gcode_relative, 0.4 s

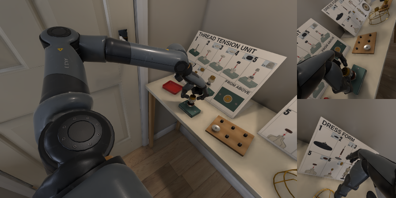R 592 -162 227, 0 0 -100, 88 -48 0, 96, tips 17 -13 122, 29 106 123, 6 107 125, -18 107 121. L 547 258 76, -2 0 -100, -74 67 2, 18, tips 17 -22 107, 26 -70 109, 6 -44 74, -13 -40 67. Camera 105 62 471, 49 55 -67, 75 -66 0

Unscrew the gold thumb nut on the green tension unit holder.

T2 G91 G1 X0.1 Y-1.7 Z1.0 A-0.6 B-0.3 C-39.9 S15.2
T2 M100 (thumb) 0.1 -0.6 0.6
T2 M100 (index) -0.3 1.6 0.5
T2 M100 (middle) 0.0 0.0 0.4
T2 M100 (ring) 0.3 0.8 1.0
